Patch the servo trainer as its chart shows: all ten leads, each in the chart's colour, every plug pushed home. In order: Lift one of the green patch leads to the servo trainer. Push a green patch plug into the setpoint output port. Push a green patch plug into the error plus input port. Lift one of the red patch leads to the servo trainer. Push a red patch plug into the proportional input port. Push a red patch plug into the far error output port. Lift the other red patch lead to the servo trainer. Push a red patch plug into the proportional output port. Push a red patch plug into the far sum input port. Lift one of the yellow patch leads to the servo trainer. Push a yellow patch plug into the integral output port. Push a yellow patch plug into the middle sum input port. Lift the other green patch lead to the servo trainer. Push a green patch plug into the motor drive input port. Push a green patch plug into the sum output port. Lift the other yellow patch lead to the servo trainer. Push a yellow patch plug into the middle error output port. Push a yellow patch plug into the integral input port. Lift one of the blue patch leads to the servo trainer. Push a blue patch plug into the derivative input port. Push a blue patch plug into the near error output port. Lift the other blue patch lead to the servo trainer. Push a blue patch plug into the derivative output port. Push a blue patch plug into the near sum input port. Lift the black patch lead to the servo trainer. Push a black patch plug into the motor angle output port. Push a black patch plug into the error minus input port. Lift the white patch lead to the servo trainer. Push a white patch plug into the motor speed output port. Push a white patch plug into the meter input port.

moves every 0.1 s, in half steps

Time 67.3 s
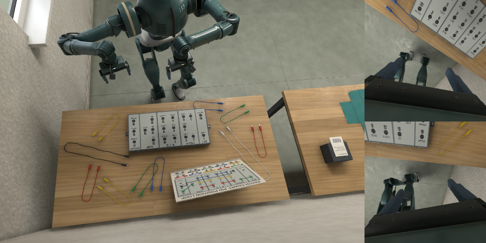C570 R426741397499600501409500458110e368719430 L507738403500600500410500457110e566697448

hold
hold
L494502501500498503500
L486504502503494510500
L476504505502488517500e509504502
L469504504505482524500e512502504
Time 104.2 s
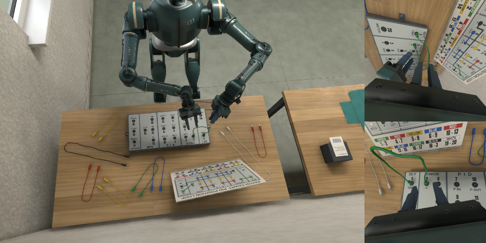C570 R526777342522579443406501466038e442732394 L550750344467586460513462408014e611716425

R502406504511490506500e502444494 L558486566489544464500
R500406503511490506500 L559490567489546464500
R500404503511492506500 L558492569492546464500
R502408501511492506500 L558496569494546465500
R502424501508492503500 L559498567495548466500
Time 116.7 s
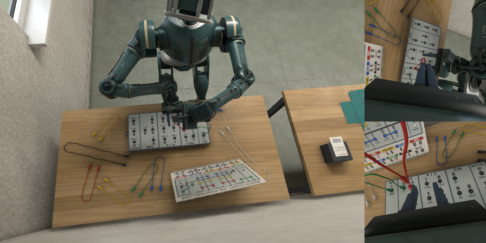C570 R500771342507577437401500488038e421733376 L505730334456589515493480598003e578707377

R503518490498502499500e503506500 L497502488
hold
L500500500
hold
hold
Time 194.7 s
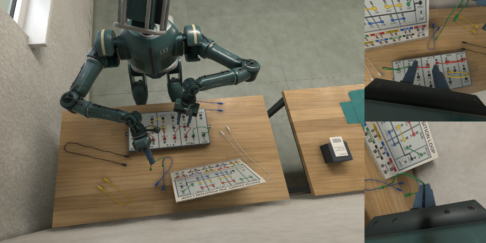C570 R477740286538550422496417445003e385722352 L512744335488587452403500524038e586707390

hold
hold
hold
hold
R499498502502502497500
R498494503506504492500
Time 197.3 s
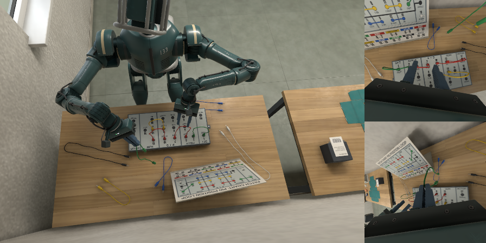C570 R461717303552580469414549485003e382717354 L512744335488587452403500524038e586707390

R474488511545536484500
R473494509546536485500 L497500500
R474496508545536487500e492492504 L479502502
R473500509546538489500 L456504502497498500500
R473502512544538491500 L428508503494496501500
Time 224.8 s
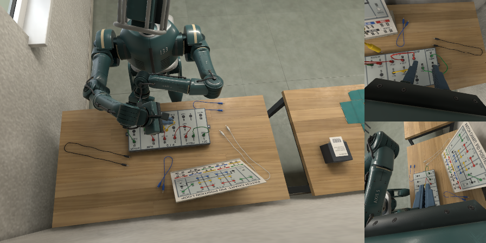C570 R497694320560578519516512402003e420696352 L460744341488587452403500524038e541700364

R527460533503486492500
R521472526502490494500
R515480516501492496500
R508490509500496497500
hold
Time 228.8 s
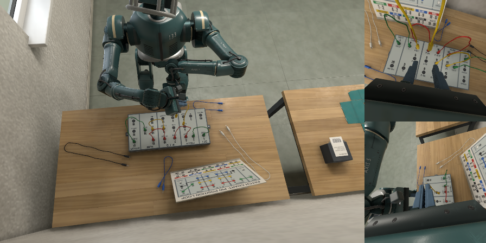C570 R513715349562575526525512404003e426714370 L502753362509582443401502487038e572704393

R500560500e481536498 L554578495488472499500
R500550500500498500500 L542576491490476500500
R500542500 L534568485492484501500
R500530500 L523550482494492501500
R500520500 L512532484498496499500
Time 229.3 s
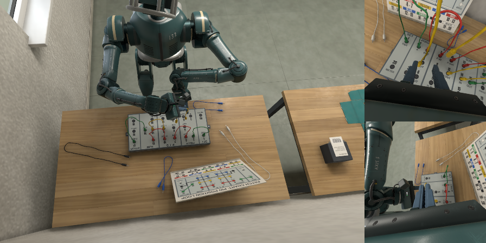C570 R513728349561575526526512404003e422722370 L514773359520577439405500469038e576715393

R499510502 L504514491
L501504496500500500500
R500500500
hold
hold
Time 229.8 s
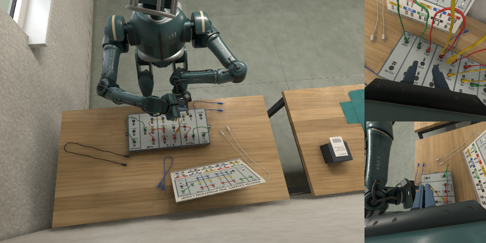C570 R513729349561575526526512404003e422723370 L514774358520577439405500469038e576716393

hold
hold
hold
hold
hold
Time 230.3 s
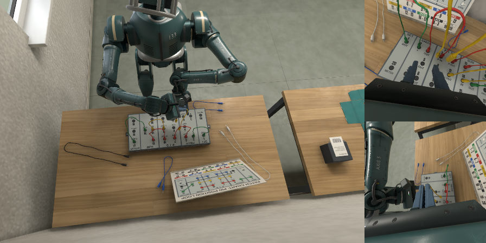C570 R513729349561575526526512404003e422723370 L514774358520577439405500469038e576716393

hold
hold
hold
hold
hold
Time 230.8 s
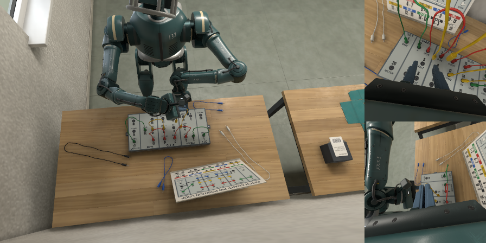C570 R513729349561575526526512404003e422723370 L514774358520577439405500469038e576716393

hold
hold
hold
hold
hold
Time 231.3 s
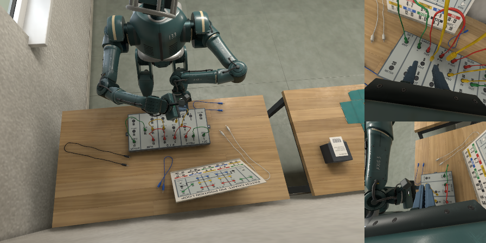C570 R513729349561575526526512404003e422723370 L514774358520577439405500469038e576716393

hold
hold
hold
hold
hold
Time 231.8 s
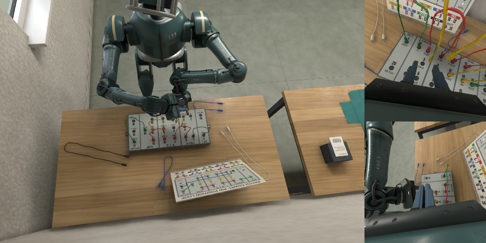C570 R513729349561575526526512404003e422723370 L514774358520577439405500469038e576716393

hold
hold
hold
hold
hold
hold
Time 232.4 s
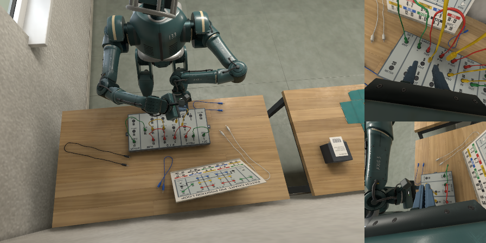C570 R513729349561575526526512404003e422723370 L514774358520577439405500469038e576716393

L486510482500500500492
L475520466e472506484
L483530462
L501532468
L509536472
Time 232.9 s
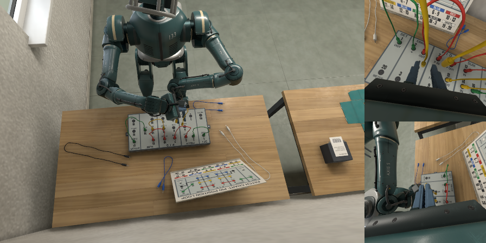C570 R513729349561575526526512404003e422722370 L511780350520577439405500468030e572718391

L509534474
L505520484
L502506494
hold
L500500500500500500470
L500500500
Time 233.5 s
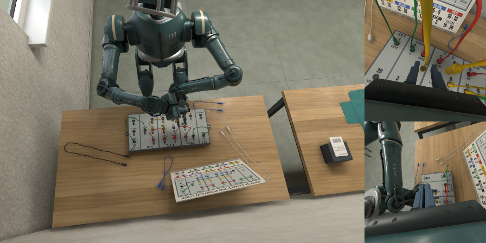C570 R513729349561575526526512404003e422722370 L512784347520577439405500469030e572721391

hold
hold
hold
hold
hold
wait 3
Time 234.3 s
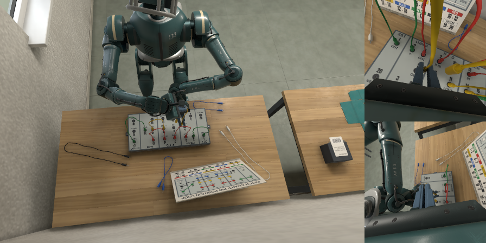C570 R513729349561575526526512404003e422722370 L512784347520577439405500468011e572721391

R504514501 L510512503
R509530502 L520526507497500500500
R512538504 L524532508
R512536504 L520532507497500500500e514512508
R512534504 L512526504e505508504
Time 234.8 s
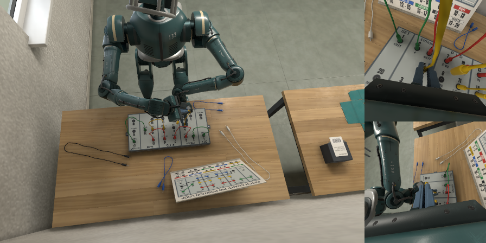C570 R515737350561575526526512404003e422727370 L517791349520575437405499468011e575724393

R512536504 L503522502
R512534504 L500520500
R509534504 L500518500
R506520502 L500510500
hold
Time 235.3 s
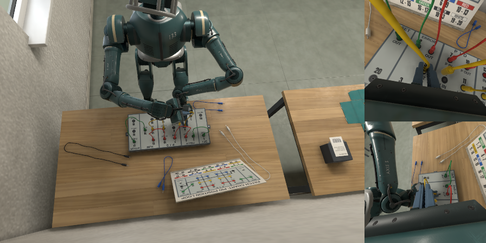C570 R518744351561575526526512404003e423731371 L517794349521575437405499468011e575727393

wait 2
R500500500
L499508502
L502516501
L502524501
L502528501
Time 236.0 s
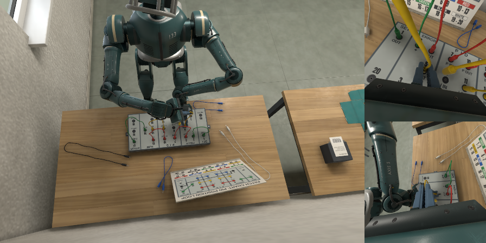C570 R518744351561575526526512404003e423731371 L517796349521574437405499468011e575728393

L502528501
L502522501
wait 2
L502512501
L502506501504500501519
L502504501
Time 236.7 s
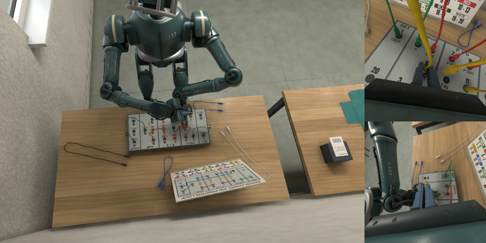C570 R518745351561575526526512404003e423731371 L518798349521575437405500468016e575729393

hold
hold
L499496502
L497488510e501488498
L493476520500500500508e500484497
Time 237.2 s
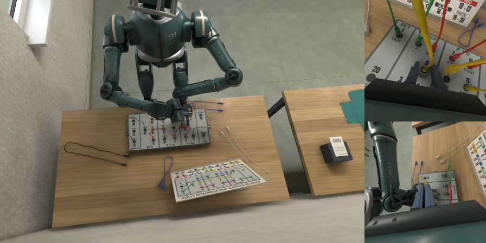C570 R518745351561575526526512404003e423731371 L517796350520575438405499468030e575728393

R497502500 L485460529e498480496
R492502501 L479450534e490476493
R486504499 L469442531e480474487
R482506501 L459440524503500500500e470472483
R477508500 L448438516
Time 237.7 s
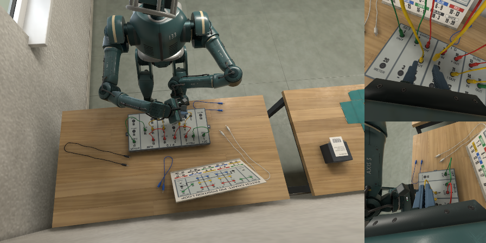C570 R516745351561575526526512404003e421733371 L512785357520576438405499469038e571721391

R474508501 L442438511
R474508501 L445448506
R480506503 L456460502
R486506502 L470476497
R490504500 L482490494
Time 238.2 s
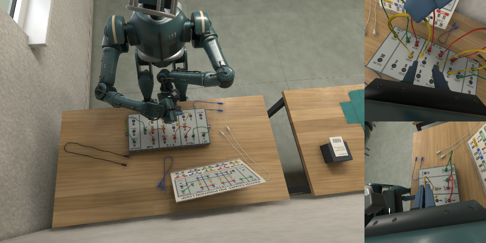C570 R509747351561575526526512404003e415735372 L498770359520576439405500468038e560717386

hold
L498500499
hold
L500500500503500500500
hold
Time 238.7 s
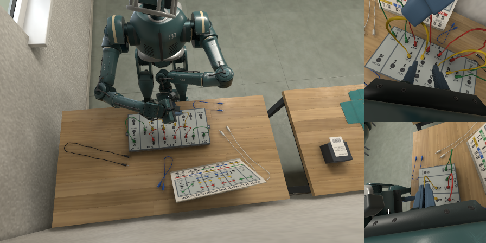C570 R509747351561575526526512404003e415735372 L497770358520577439405500468038e559717386

L500500500500500500500
hold
hold
hold
hold
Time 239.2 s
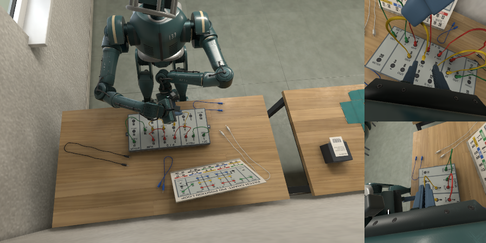C570 R509747351561575526526512404003e415735372 L497770358520577439405500468038e559717386

hold
hold
hold
L506522485500500500496e504504501
L513542470500500500492
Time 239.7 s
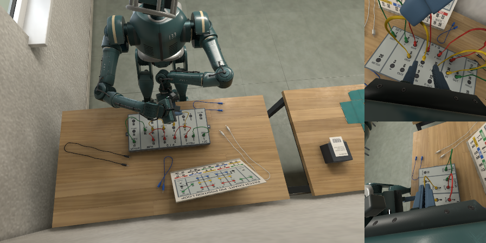C570 R509747351561575526526512404003e415735372 L497772357520577439405500468038e559717386

L516550462
L514550465
L513546467
L510538470
L506522482
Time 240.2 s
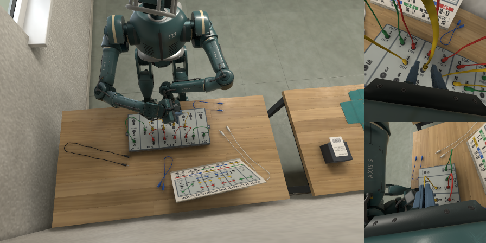C570 R509747351561575526526512404003e415735372 L501784348521577439405500468030e561723387

hold
hold
L500500500500500500470
hold
hold
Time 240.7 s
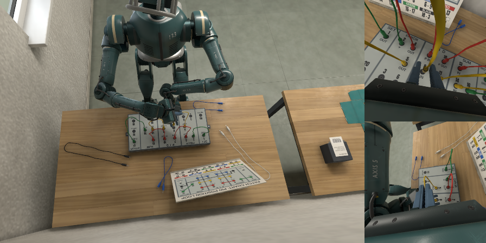C570 R509747351561575526526512404003e415735372 L501785347521577439405500468023e562724387

hold
hold
hold
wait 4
R499514494 L498522499497500500500e496510499
R501528488 L497542498494502501500e491518498
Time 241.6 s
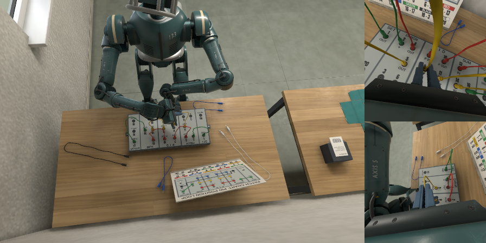C570 R509748351561575526526512404003e415735372 L501787347520576439405500468011e561725387

R502536484 L498542499
R502532484 L501528498
R501530486 L500520500
R501532486 L500518500
R501534486
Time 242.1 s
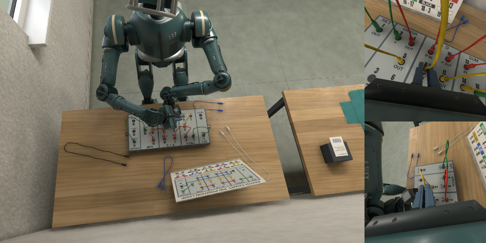C570 R509757347561575526526512404003e416739373 L501794347520575437405500469011e560729387

R501532486 L498506499
R502520491
R501508496
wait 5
R498500499
hold
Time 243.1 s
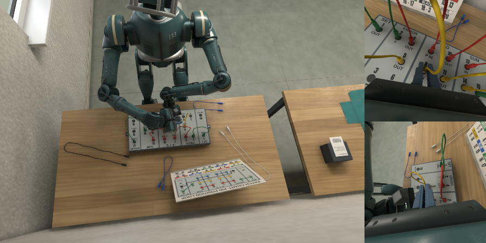C570 R509762345561575526526512404003e417741373 L501795347520575437405500469011e560729387

hold
hold
L500512500
L500520503
L500526503
L500530503
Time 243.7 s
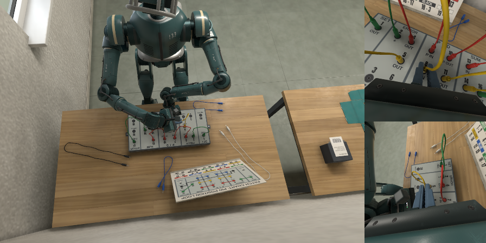C570 R509762345561575526526512404003e417741373 L501797347520574436405499469011e560730387

R500502497
L500520503
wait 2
L500514503
R501502498500500500517 L500506503504500501519
hold
